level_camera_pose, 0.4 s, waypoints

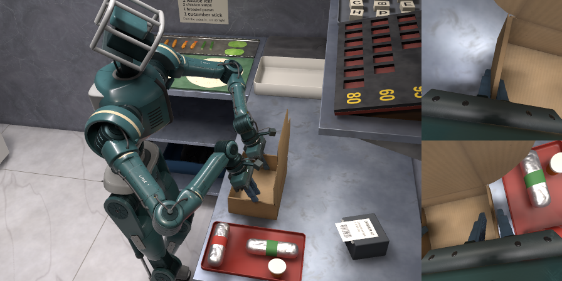R 80 1132 1108, 44 89 -12, -25 -1 -97, 24. L 141 1216 1348, 41 90 -11, -26 0 -96, 6. Base. Camera 2128, -4 62 78, 100 6 0
R520783527544589488475499403024 L535804587541590489474500404006 B500500500

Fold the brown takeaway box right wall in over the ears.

R520783527544589487475499403024 B513486500
